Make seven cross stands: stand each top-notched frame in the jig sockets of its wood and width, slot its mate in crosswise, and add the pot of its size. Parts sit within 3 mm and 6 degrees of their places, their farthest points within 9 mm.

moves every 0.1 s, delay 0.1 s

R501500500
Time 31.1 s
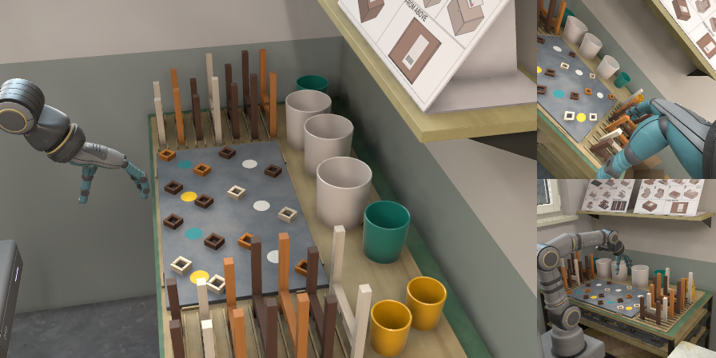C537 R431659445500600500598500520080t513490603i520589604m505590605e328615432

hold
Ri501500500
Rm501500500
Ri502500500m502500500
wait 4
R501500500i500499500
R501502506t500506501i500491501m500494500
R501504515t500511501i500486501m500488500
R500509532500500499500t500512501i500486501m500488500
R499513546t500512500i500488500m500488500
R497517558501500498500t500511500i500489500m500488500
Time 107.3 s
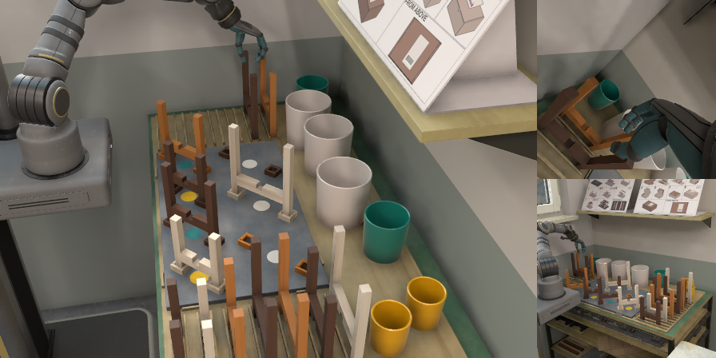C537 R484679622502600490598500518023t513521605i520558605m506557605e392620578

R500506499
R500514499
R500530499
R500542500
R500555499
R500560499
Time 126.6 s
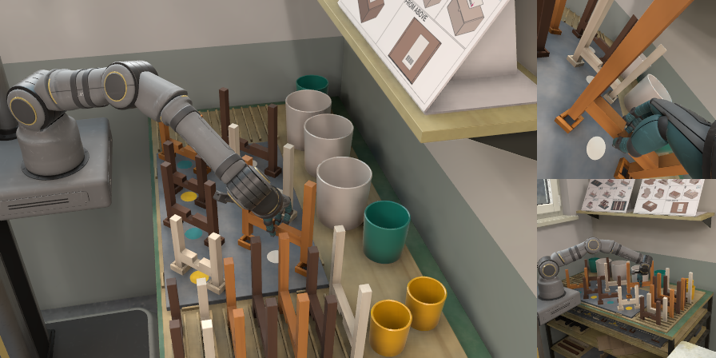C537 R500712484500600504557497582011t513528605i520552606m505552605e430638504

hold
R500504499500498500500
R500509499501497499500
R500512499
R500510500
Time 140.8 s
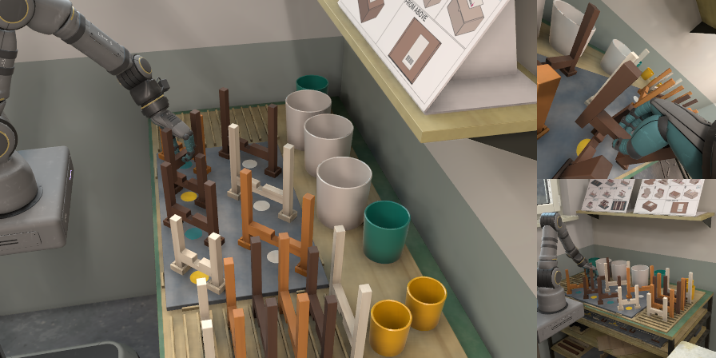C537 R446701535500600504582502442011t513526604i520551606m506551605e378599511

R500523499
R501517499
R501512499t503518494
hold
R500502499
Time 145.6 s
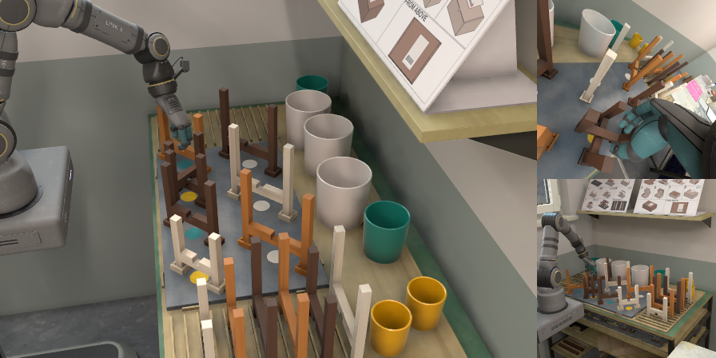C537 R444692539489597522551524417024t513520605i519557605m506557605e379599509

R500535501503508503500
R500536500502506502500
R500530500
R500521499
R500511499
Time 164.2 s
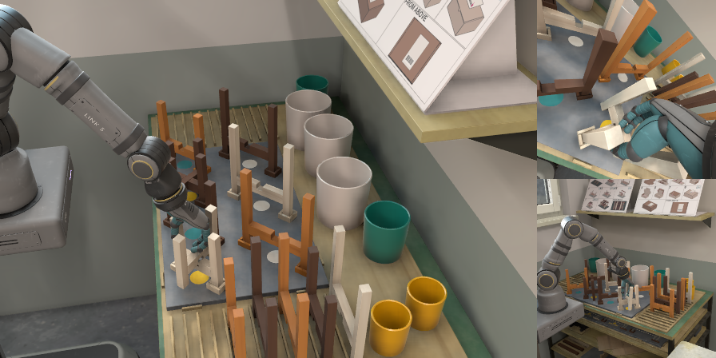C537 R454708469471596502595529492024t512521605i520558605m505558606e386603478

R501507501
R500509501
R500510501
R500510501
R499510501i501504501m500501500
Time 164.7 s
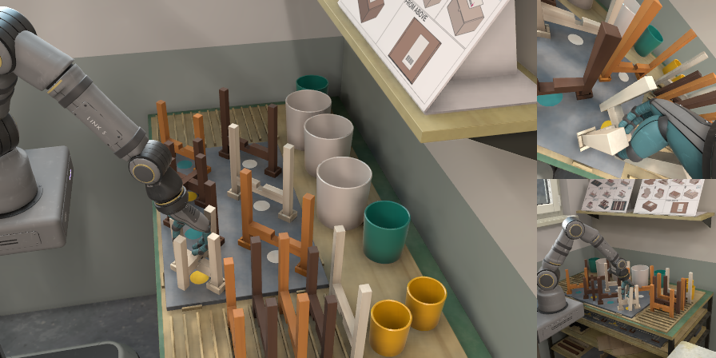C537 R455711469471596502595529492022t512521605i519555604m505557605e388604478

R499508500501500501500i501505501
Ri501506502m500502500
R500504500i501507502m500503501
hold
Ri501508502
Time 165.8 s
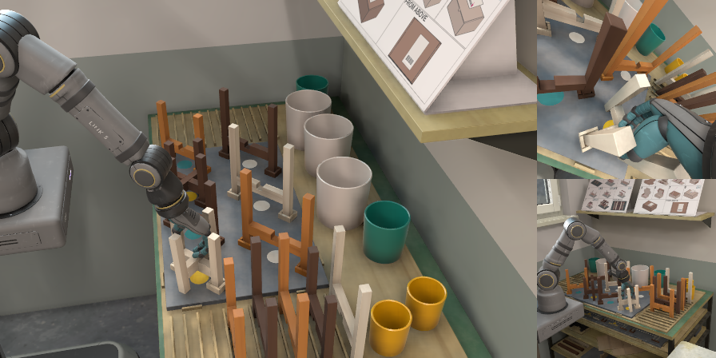C537 R455713469471596502595529493023t512521605i520556605m505557605e389605477

R502510499
R501510499i502509501
hold
Ri501510502
Rm500505502
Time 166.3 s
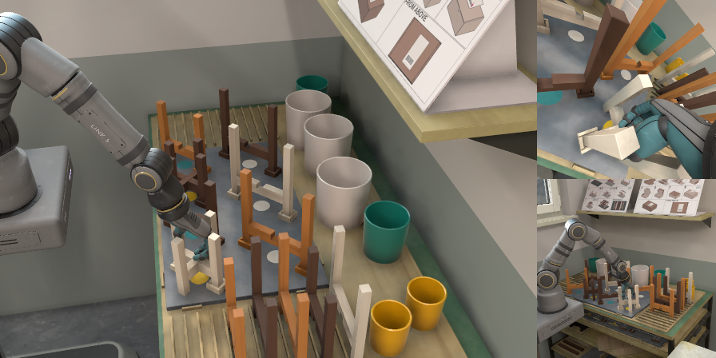C537 R455714469472596502596529493022t512521605i520556604m505556605e390606476

Ri501511503
Rm501506502
R500504500i501512502
R499499500i501513502
R500489500m500506501
R500472499i501512501
R501456498500500500500i501503500m500499499
R502444496501499499500i500493499m500496499
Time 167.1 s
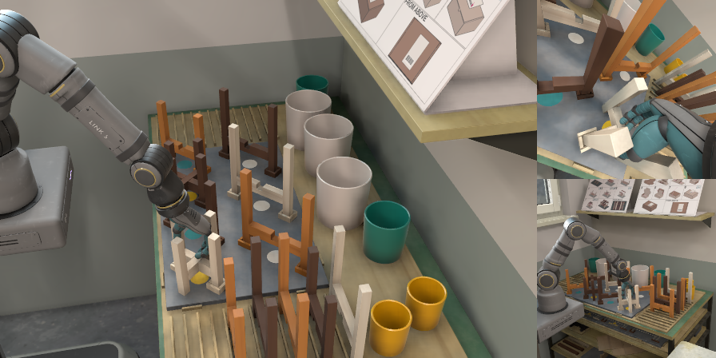C537 R455710469471596503595529493031t512521605i521567607m506562606e387604477

R505441491502499498500i499491499
R511443482504498496500i499492499
R517451471506496494500
R523465460509494491500m500499500
R528480452510493489500
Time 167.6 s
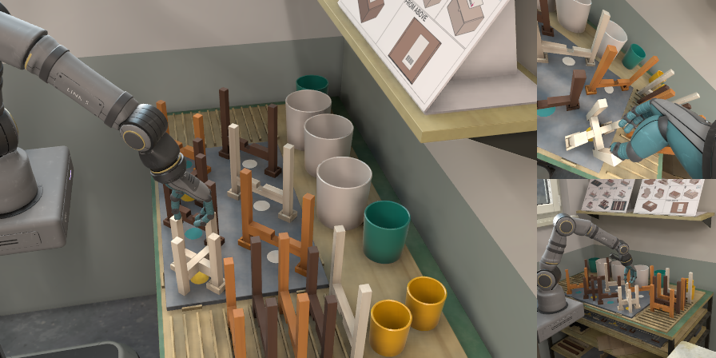C537 R458686464475597505597525496025t512521605i520558606m506558606e378599480

R530496447511493488500
R531506446511493487500
R531511446512494487500
R529512449511494488500
R525511456509495489500
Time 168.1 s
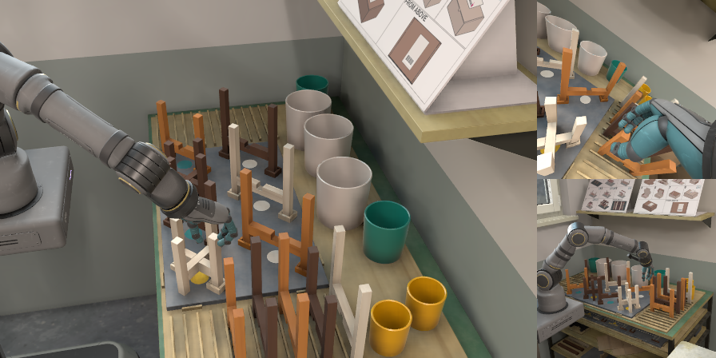C537 R472683441491598520599507510024t512521605i520558606m506558605e384611460

R520510465507496491500
R514506476505497493500
R509504486
hold
R502501499
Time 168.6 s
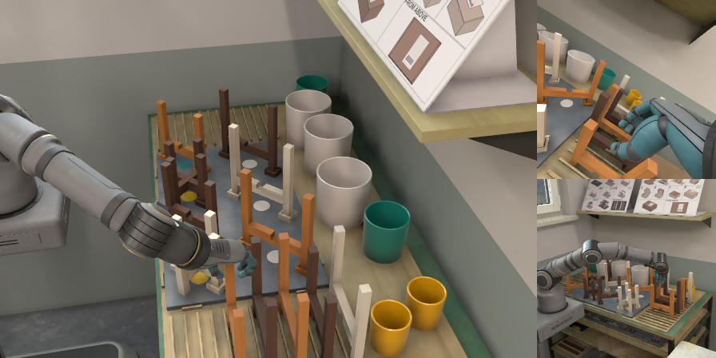C537 R480686427502595531598493516024t512521605i520558606m506558605e390629448

hold
hold
R500507500
R500516500
R500534500
R501548501
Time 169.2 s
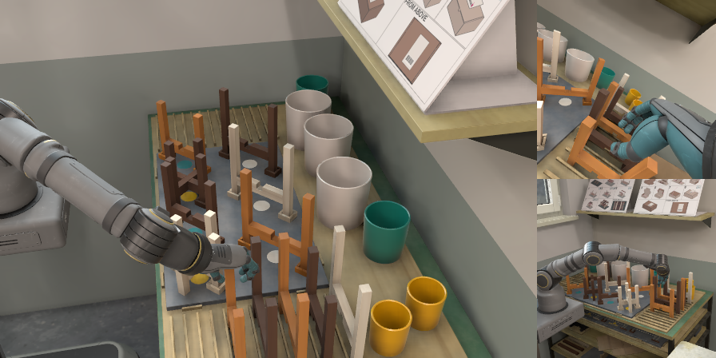C537 R480689426502595530598493516024t512521605i520558606m506558605e391630448

R500558501
R500559501
R500551500
R501540500
R501528500
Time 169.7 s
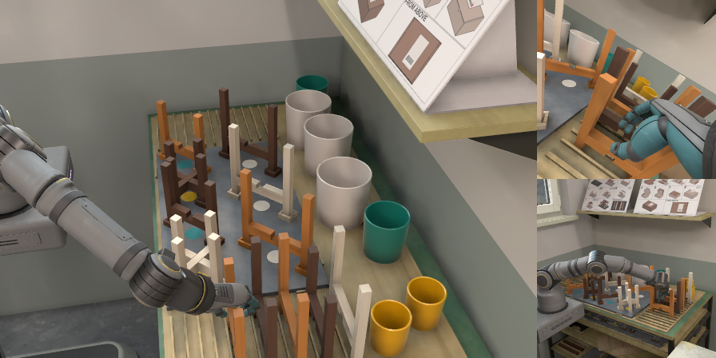C537 R480714426502595531598493516024t512521605i520558606m506558605e394643444

R500519501
R500510501
hold
R500500500
Rt500503500i500496500m500497500
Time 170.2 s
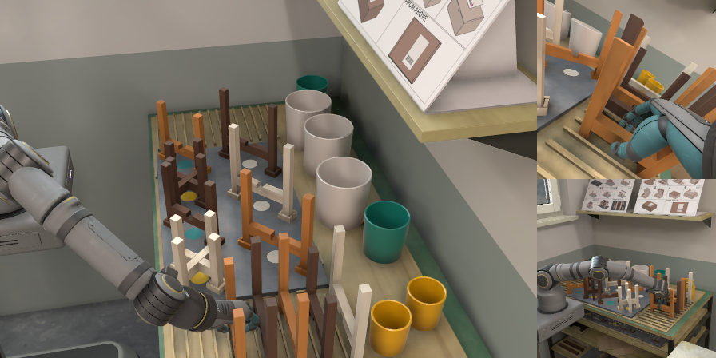C537 R480721426502595530598493516024t512521605i520558606m506558605e394646443

Rt500505500i500493500m500494500
Rt500505500
Rt500505500i500493500m500494500
Rt500501500m500494500
Rt500502499i500497499m500499499
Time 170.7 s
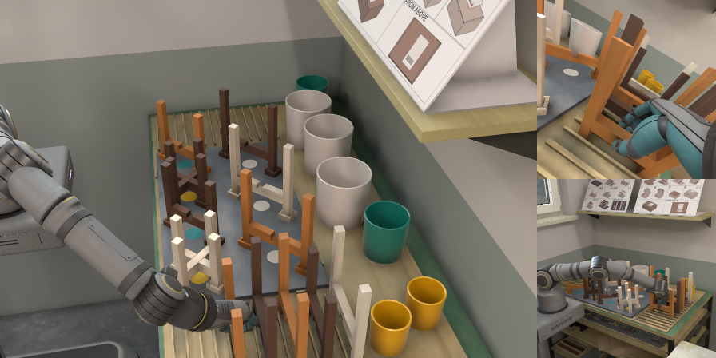C537 R480721426502595530598493516014t513525605i520552606m506552606e394646443

Rt501510497i499495498m499497498
Rt502518495i498493497m499495497
Rt502521493i498490496m499492496
hold
Ri498489496m500491496
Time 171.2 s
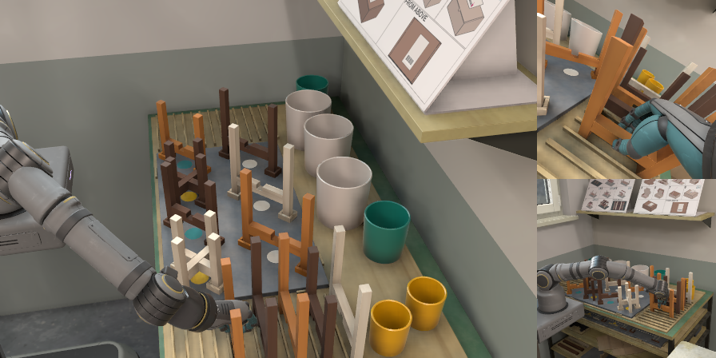C537 R480721426502595530598493516011t512526604i520550606m505551605e394646443

hold
hold
R500494500
R500488500
R497477499
R494469499
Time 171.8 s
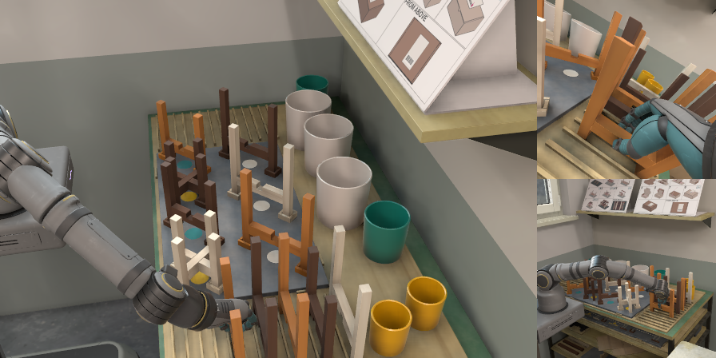C537 R480719426502595530598493516011t512526604i520550606m506551605e394645443

R495455499
R497445500
R500436501
R500433501
R502435504
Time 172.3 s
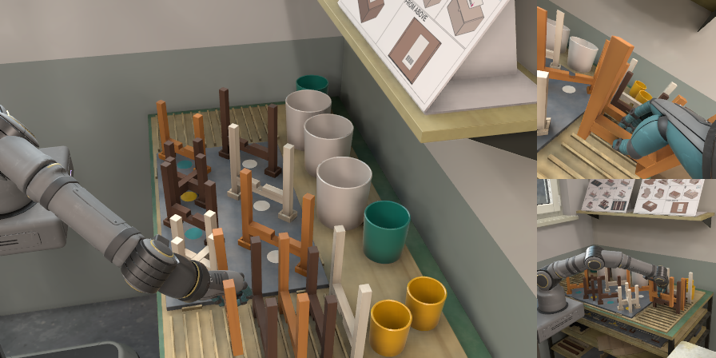C537 R479699426502595530598493516011t512526604i520550606m506551605e390633446

R505439508
R512445519500502500500
R520451531501504500500
R526459543501505500500
R529466550501506500500
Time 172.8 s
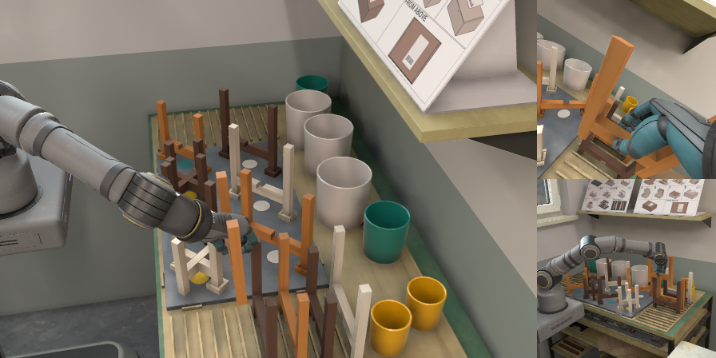C537 R483671433503595530599493513011t512526604i520550606m506551605e391621455

R529473555500506500500
R528478558500507500500
R526482560500507500500
R524485562501508500500
R521488563501508500500
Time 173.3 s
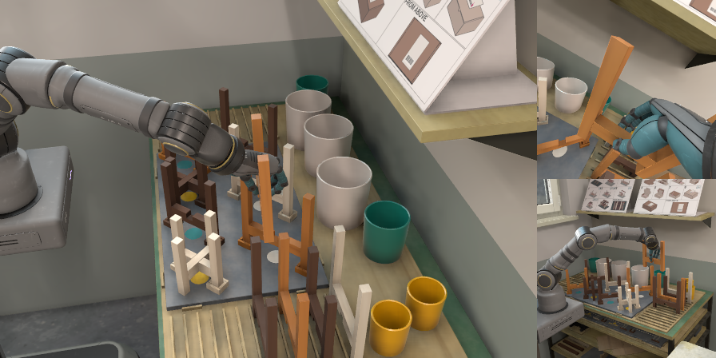C537 R495661455506595530600493504011t512526604i520550606m506551605e394614465

R518490564501508500500
R514492565500509500500
R510493567500509500500t503520493
R505494567500509500500
R500496568501509500500
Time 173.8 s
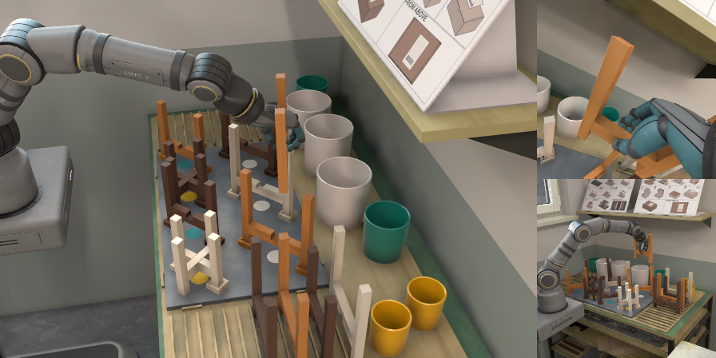C537 R503657484509595530599493491011t512526604i520550606m506551605e395609479

R494498567501510500500
R488499566501510500500
R482499564500510500500
R477499563500510500500
R471500561501510500500
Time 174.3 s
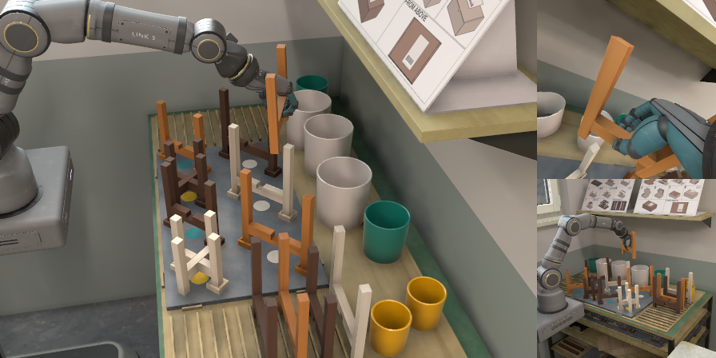C537 R501656514514595529597494476011t512526604i520550606m506551605e391603495

R466500559501510500500
R461500555501510500500
R457500553501509501500
R454502549501509501500
R452504546501509501500
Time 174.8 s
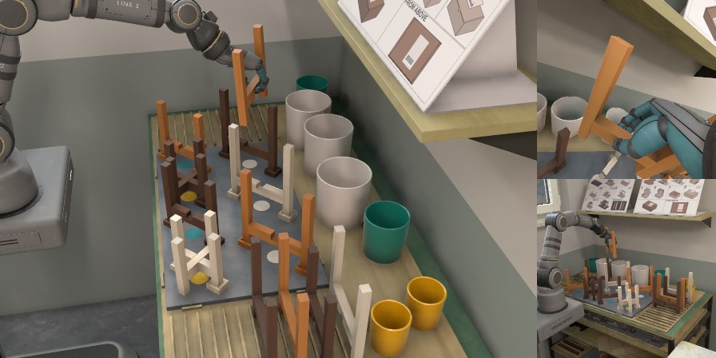C537 R486656540518594528592494462011t512526604i520550606m506551605e381599506

R449508543501509500500
R448511540501508500500
R447517537500507500500
R448523534500507501500
R449531530500506501500
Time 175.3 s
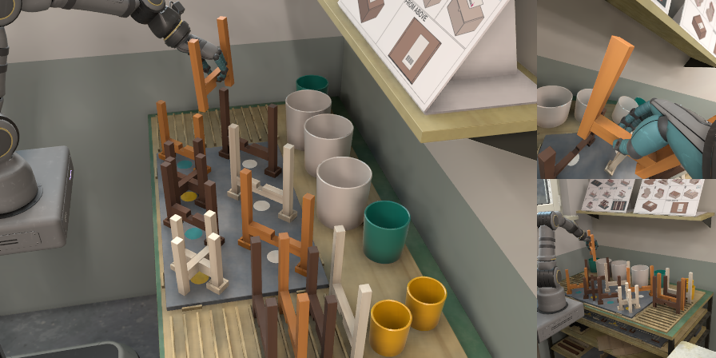C537 R461661561522594526586494450011t512526604i520550606m506551605e371597510

R453538526501506501500
R460546521501505501500e504506515
R469552516501504501500
R480552509
R488547505
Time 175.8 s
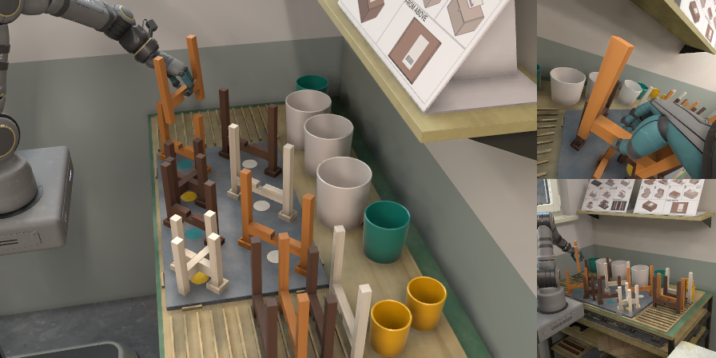C537 R444678572523594525582495443011t512526604i520550606m506551605e371599515

R495535501500501500500
R499523500
R501511499t504520492
hold
hold
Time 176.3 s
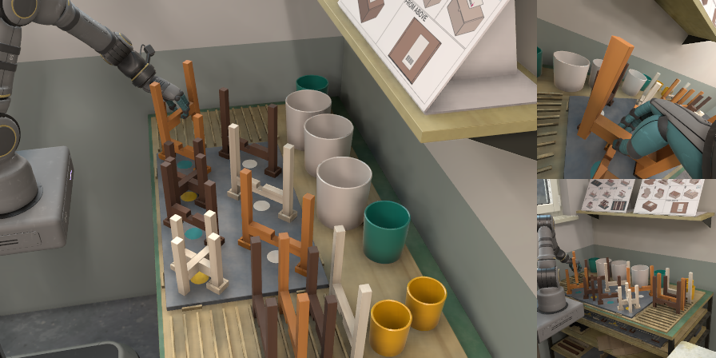C537 R441693573523594524581495442011t512526604i520550606m506551605e375602522

hold
R500499499
hold
R500499498
hold
hold
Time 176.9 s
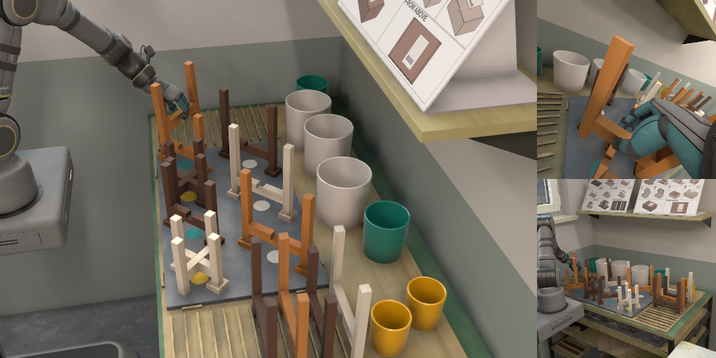C537 R441693573523594524581495442011t513526604i520550606m506551605e375602522

hold
R501502499499500502500
R501506499498501503500
R502516499497501503500
R502525499497501503500
R501531499
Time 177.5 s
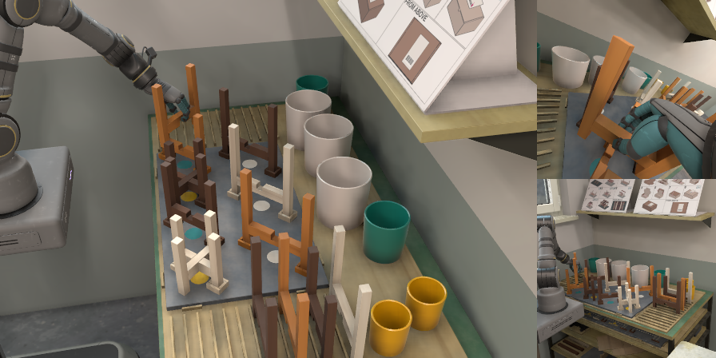C537 R441696573521595522581496442011t513526604i520550606m506551605e376603524

R501531499
R500525499
R501519499500500500500
R500513499
R500509499
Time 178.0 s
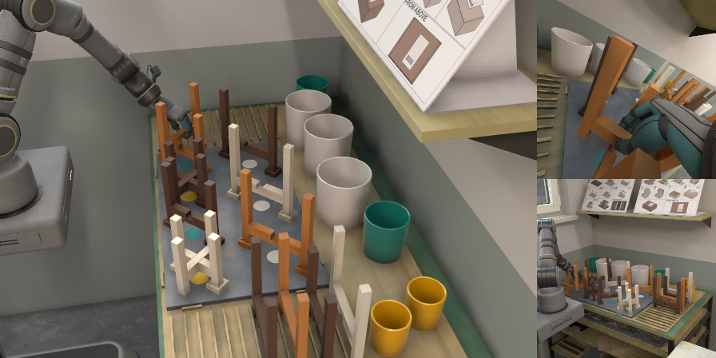C537 R441709573519596520581496441011t513526604i520550606m506551605e380609531

R500505499
hold
hold
hold
R501500499
R501501499
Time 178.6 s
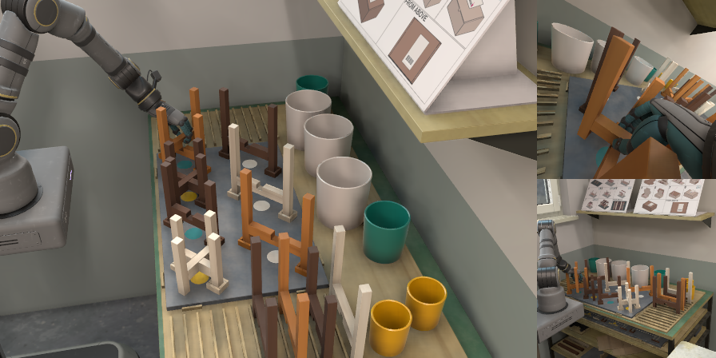C537 R441711573519596520581496441011t513526604i520550606m506551605e380610531

R501503499t502519493
R501503499
R500503499
R500503499
R500504499
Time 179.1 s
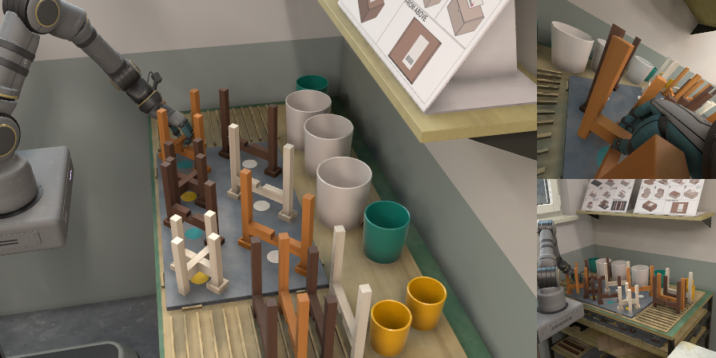C537 R441712573519596520581496441011t513526604i520550606m506551605e381611532

R501504499
hold
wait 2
Rt501510497i499494498m499496498
Rt499500500i500499500m500499500
Rt500499500i500501500m500501500
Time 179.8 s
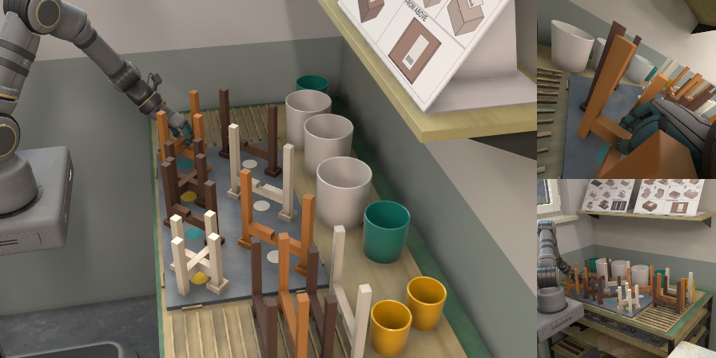C537 R441713573519596521581496441011t513526604i520550606m506551605e381611533

Rt500499500i500502500m500502500
Rt500499500i500503500m500503500
Rt500498500i500503500m500503500
Rt500495500i500506500m500505500
Rt500496500
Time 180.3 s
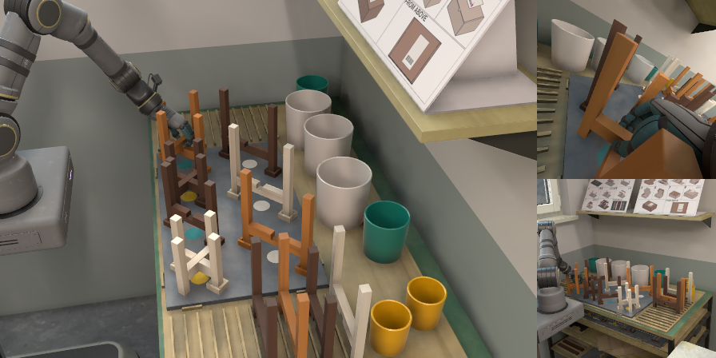C537 R441713573519596520581496441017t512523604i520553606m506554605e381611533

Rt500499500
hold
R500496499
R500490499
R500479499
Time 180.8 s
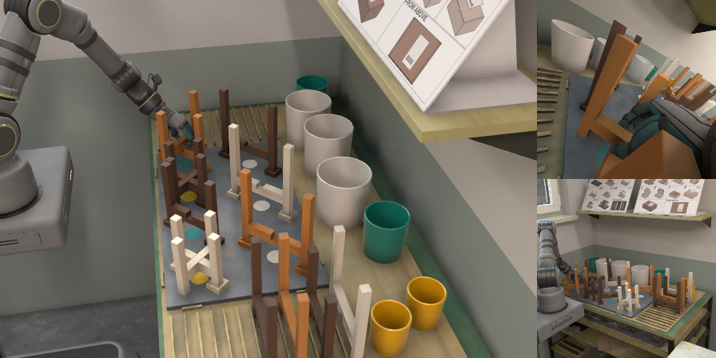C537 R441713573519596520581496441024t512521604i520558606m506558605e381611533

R501468499
R500460499
R500457500500500502500
R500462501499500505500
R499473502498499509500
